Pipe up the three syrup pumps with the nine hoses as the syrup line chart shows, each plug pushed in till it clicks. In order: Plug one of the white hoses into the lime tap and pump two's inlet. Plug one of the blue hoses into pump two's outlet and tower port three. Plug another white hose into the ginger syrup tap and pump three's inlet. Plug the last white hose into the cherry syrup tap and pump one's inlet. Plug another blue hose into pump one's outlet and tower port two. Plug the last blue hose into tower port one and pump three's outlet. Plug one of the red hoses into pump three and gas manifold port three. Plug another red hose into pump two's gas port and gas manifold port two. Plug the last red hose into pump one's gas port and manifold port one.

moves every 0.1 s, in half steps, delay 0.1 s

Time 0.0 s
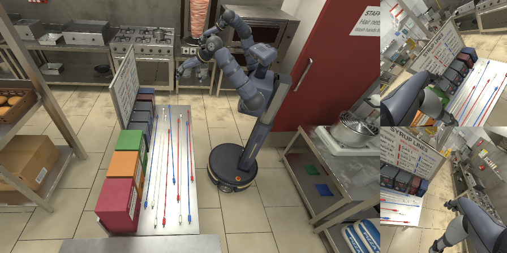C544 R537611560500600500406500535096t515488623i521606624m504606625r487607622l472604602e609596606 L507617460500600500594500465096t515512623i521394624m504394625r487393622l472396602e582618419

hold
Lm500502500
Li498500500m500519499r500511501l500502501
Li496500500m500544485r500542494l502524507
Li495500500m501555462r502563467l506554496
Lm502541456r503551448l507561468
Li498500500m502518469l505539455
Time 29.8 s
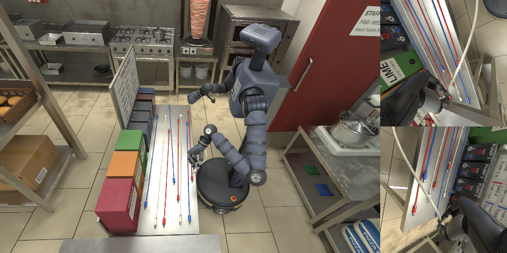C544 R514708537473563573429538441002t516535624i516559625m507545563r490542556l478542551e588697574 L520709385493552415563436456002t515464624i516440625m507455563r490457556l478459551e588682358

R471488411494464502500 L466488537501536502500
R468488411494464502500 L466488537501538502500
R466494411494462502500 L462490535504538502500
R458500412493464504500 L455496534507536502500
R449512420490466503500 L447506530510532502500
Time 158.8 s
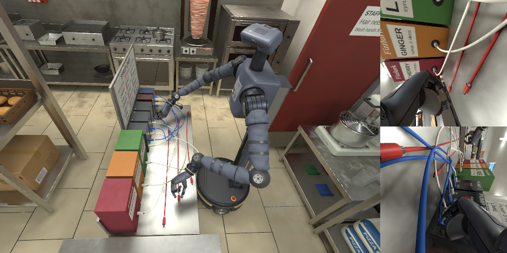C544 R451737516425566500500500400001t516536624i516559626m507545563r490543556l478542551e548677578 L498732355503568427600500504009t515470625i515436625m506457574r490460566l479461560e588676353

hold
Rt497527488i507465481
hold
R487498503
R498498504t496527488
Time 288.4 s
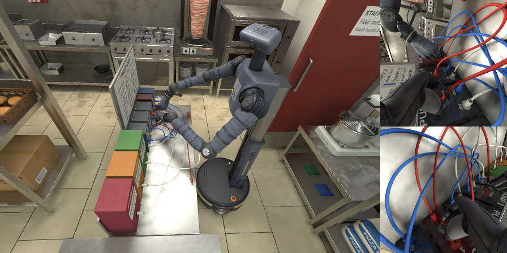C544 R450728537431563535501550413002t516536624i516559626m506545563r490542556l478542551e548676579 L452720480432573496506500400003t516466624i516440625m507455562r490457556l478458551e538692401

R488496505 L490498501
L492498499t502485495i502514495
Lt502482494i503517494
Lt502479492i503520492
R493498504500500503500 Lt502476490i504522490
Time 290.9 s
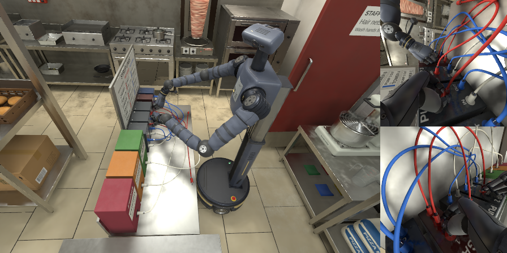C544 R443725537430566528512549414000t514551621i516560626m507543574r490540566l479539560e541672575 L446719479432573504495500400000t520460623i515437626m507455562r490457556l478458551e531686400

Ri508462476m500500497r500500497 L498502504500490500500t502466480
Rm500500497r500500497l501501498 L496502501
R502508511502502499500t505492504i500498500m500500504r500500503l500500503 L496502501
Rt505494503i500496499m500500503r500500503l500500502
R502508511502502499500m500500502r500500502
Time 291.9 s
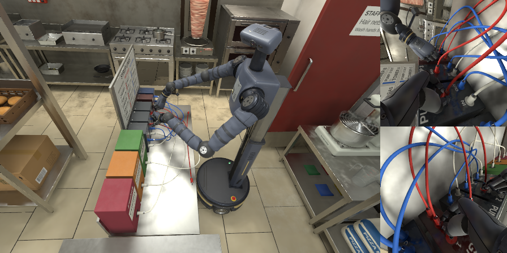C544 R444726536430563533503549413000t513545623i516556626m506543573r490540565l478539559e543674577 L447720480432573499502500400000t519461623i515438625m507455562r490457556l478458551e534688401

Rt502503499
hold
Rt502502499i501494497 Lt502477490i505526490
R502502506t502496501i500499499m500500501 L501502502t500496499i500505499
R505502506t502488501i499507499m500500502r500500502l501500501 L504502502t500501500i500499500
Rt502484501i499510500m500500502l500500502 L504502502t500502500i500497500
R507502505t501485501i499510500m500500502 L507502502t500502499i500496499
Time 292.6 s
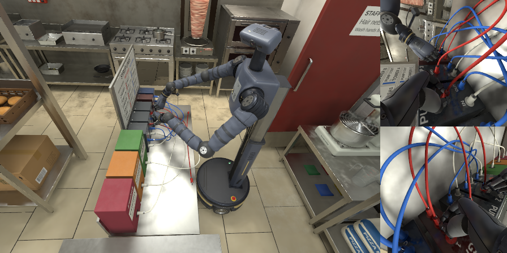C544 R444726537430563533503549413000t514541624i516557625m506543572r490540564l479540558e544674577 L447720480432573499502500400003t518464624i515437626m507455562r490457556l478458551e534689401

R507500502t500492500i499507500 L507500502t500506500i500496500m500500502r500501501l500501501
R507502499t500498500i500502500 L507500502t499507500i500498500m500503504r500501502
R507508502 L505500503500498503500t498506501i500501500m500501506r500502506l501502505
R507514505500498503500 L504502505498498504500t498503501m500500506r500501504l501501504
R507512505501498504500i500499500 L503502503498498504500m500500505r500501507l501501506
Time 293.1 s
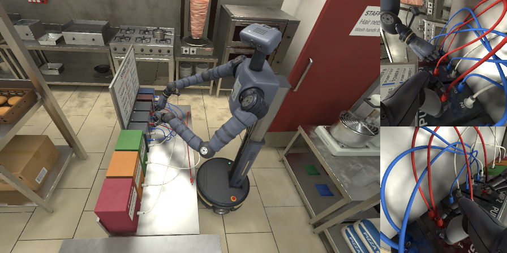C544 R446727538430563533503550413013t515527624i515566625m506543574r490540566l478540560e545674578 L449720480431573498503500400011t517471624i515433625m507457566r490458558l478459552e535690401

R505506503 L503502503t499500500m500500502r500501505l500501504
R501502502 L501502502500500503500t499500500m500500502l500501504
L502502499501500502500m499500502
Lr500500501
Lm500500502
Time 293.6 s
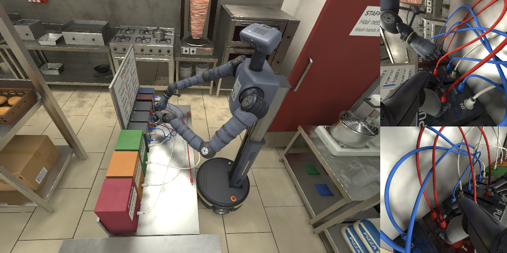C544 R447729538429562533503550414012t515528624i515566625m506543574r490540566l478540560e547675579 L449721481429571497504500400012t515472625i515434625m507457571r490460565l478461559e536691401

Rt500504500i500497500 Lt500495500i500505500m500499503
hold
Rt500504500i500496500 Lt499495500i500505500
Rt500503500i500496500 Lt500495500i501505500
Rt500503500i500496500 Lt500500499i501505500
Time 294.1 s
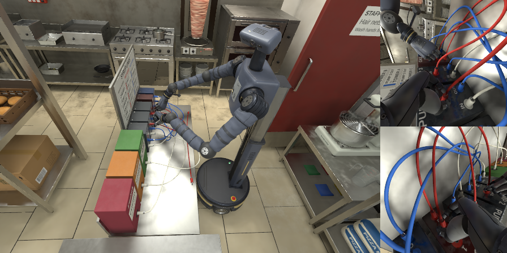C544 R447729538429562533503550414007t515531624i516563625m506543574r490540566l478540560e547675579 L449721481429571497504500400006t515468625i515438625m506456574r490460566l478461560e536691401

R501500502t500503500i500501500 Lt500499500i500502500
Rt500504500 Lt500489497i501510497m500500499r500500499l500500499
Rt500507498i501491497 Lt502476492i503520492m500500497r500500497l501500497
Rt501517494i503479493m500500497r500500497l501500498 Lt504467485i506528485
Rt503524489i505472488 Lt504469486m500500497r500500497l501499497
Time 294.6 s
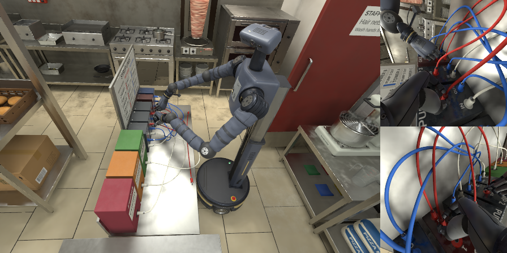C544 R447729538428562533503550413003t515535624i516563625m506543574r490540566l478540560e547675579 L449721481430571497504500400003t515467625i516442626m506456573r490460565l479461559e536691401

Ri505474489m500500497r500500497l501501497 Lt504468486i506529486m500500497r500500497l501499497
Rt503525489i505474489m500500497r500500497 Lt504469486i506529486m500500497
Ri505473488m500500497l501500498 Lm500500497r500500497l500500498
Rt503525489m500500497r500500497l500500498
Rt503526488i505472487m500500497l500500498 Lm500500497r500499497l500500498
Rt505534482i507465481m500500497r500501497l500500498 L498498501499500498500t505462480i508535479m500500497l500499498
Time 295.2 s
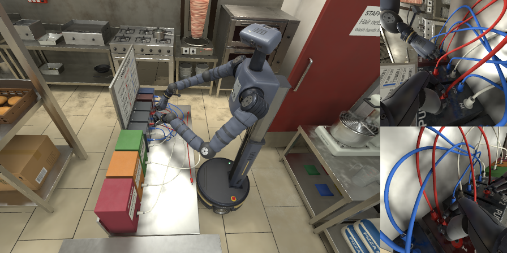C544 R447729538429562533503550413001t515536624i516560625m506544569r490540561l479540555e547675579 L449721481430571497504500400002t515465624i516442625m506456568r490460560l479460554e536691401

R497500505500502497500t505536481i507463479m500500497l500501498 L496500501500500494500t505460479i508537478m500500497r500499498
R492500507500504494500t505536480i507463478m500500497r500501498l500501498 L493502498500500494500t505460478m500500497r499499498l500499499
R487498506500500494500r500501498l500501498 L488502495500502497500m500500497l500499499
R481498506500496497500 L482502494499504498500
R475498505499494498500t506534481i508462478m500501499r499501499 L476502494500506500500t505461479i508538477r500498499
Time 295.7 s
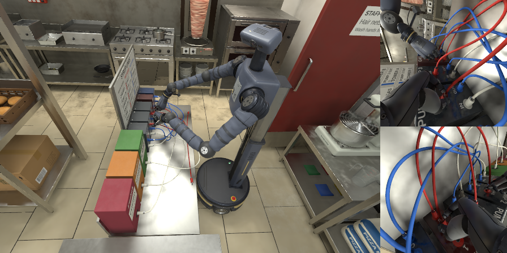C544 R447729539431564534504550414000t515538623i516560625m506544564r490541557l478541552e545675578 L449721480432573498503500400001t516465624i516442625m506455564r490458557l478459552e535689401

R471496506499494498500 L471502491500506500500
R468496506502496499500 L467502489500506500500
R464498504502496499500t504532483r500501499 L463504487500504503500
R461496504500496500500 L460504484500504503500
R466492497498496501500i507465479 L465498487
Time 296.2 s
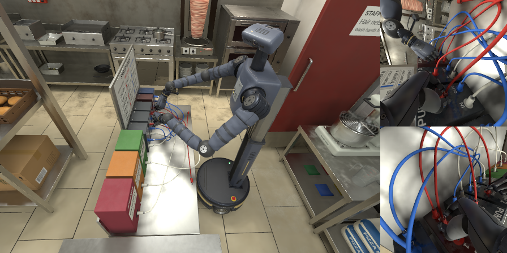C544 R445730540432566531511551414000t518546620i517558624m507545563r490542556l478542551e542673576 L447721480432574502497500400000t520460623i517443625m506455563r490457556l478458551e532687400

R483482496498498501500i507467480 L482484492503502503500t499474485i507532480m500499500
R480482496 L481484490
hold
R488484495500502506500 L486484493501496502500t497474484
R502488490499510511500 L501484502500486503500
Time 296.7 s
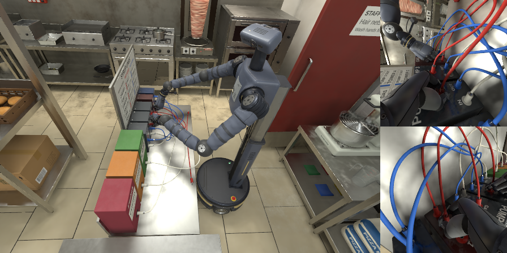C544 R442731541432568529513550414000t521549619i517555624m507545563r490543556l478542551e540673575 L445723479433574503494499400000t524452620i517447623m506455563r490457556l478458551e531686400

R514488488498516513500 L511482506503480503500i507533479
Rt499523486 L511482506
R511486491t499524486i507467480 L510482505
hold
Ri507466479
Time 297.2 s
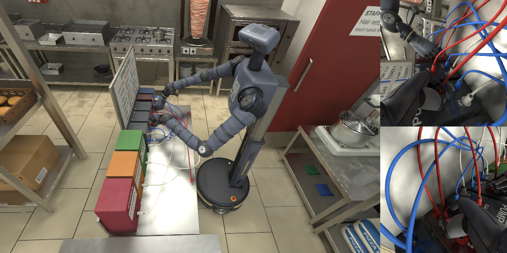C544 R443731540431564534504551414000t521548619i517554624m507545563r490543556l478542551e544674577 L445723480433574497504499400000t524452620i517448624m506455563r490457556l478458551e533688401

R506488492t499516492i504478489 L508484503t498483491i504521489
R505492496t500503499i501496499 L507490502t500497499i501504499
R504494499t500499500i500501500 L504494502t500501500i500499500
R501498502t500498499i499502499 L501498502t500502500i500498500
R500500503t499497499i499502499 L500500500t499502499i499497499
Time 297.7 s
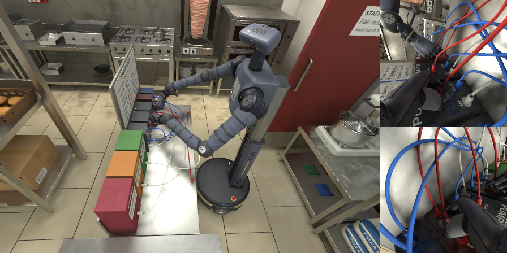C544 R443731540431564534504550414000t521547620i517557625m507545563r490543556l478542551e544674577 L445723480432573498503500400000t525455621i517446624m506455563r490457556l478458551e533688402

R498500501t499492501i499505500m500500502r500499501l500499501 Lt497507500i499493500m500501502r500501501l500501501
Rt497484504i499512501m500499505r500497503l500499504 Lt493517502i498485501m500499504r500501502l501502503
Rt496483504i499514501m500499504r500498506l500499503 L500502497t490521503i498482502m500500505r500502506l501502505
Rt496487503i499510501m500499507r500499504l501499506 Li498483501m500501507r500501504l500501504
Rt497492501i500505500r500500503l501499504 Lt496506501i498487500m500502506r500503504
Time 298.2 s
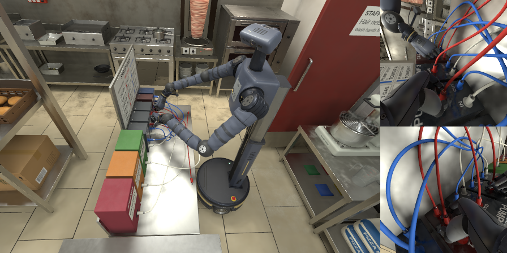C544 R443731541430564534504550413009t519532623i515568625m507544567r490540559l478540554e544674577 L445722480432573498503500400012t519471623i516434624m507454566r490458559l479460554e533688402

R502500499t498496501i500499500m500500505r500501504l501499504 L504498499i499491500m500501505r500502504l500500502
R506498495i500498500 L521486497i500500501m500500503r500501505l501500504
R513494491500502500500m500500502r500501503 L543474495500496500500
R519492489r500500502 L560464487503490500500t500499500i501505500
R521492490 L563462475507482502500i500506500
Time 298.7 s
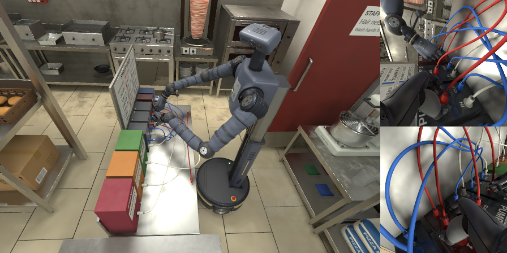C544 R444730540431564534503550413018t515524624i515571625m507543573r490541565l479539559e544675577 L450719480432573497505500400022t515477624i515424626m507456574r490460566l479461559e536690400

R519494494 L550474463510472505500t501491498i501510498r500499499l500500499
R519496497 L534484457512466505500t500500501i500501500r500499500l500501500
R518498500 L529488454512464505500t501493499i501508499r500500499l500500499
R514498501 L532488451512464505500t499504501i499498501r500500501l500500501
R508498501 L535490446510464505500t500503500
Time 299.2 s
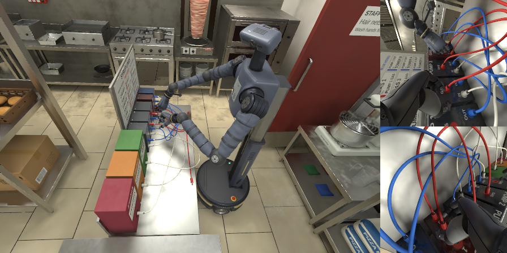C544 R450729538431563534503550413018t515524624i515570625m507543574r490541566l479539559e548675580 L462712469431571487530511405015t515473624i516431625m507456574r490460566l479461559e552699395

L537494442505464503500
L542502435504462502500e580526516
L544508428500462500500e582522516
L545514424496462498500r500500499
L547516423496462498500
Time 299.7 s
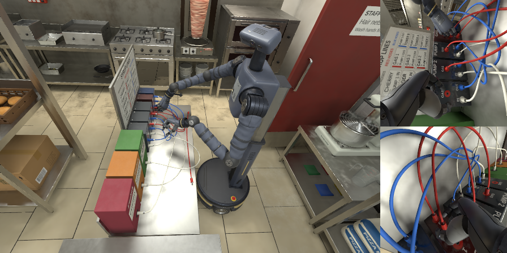C544 R451729538431564534503550413018t515524624i515570625m507543574r490541566l479539559e548675581 L473711451437571468560518422018t515476624i515430626m507456574r490460567l479461560e574706398

L547518420495462497500
L547518420495462497500
L547518420495462497500
L546518418495462497500
L546518418495462497500
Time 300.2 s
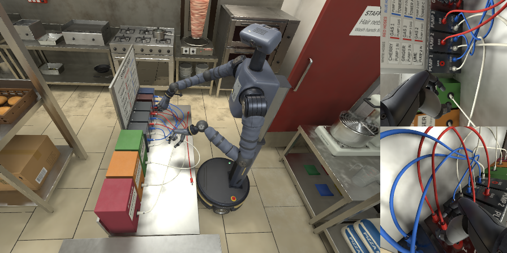C544 R451729538431564534503550413018t515524624i515570625m507543574r490541566l479539559e548675581 L487715428454571446584514447018t515476624i515430626m507456574r490460566l479461560e593707400

L549520419495462497500
L549522419493462495500
L549524419495464494500e536490496
L550530420496464493500e531488487
L551534419496464493500e527488485
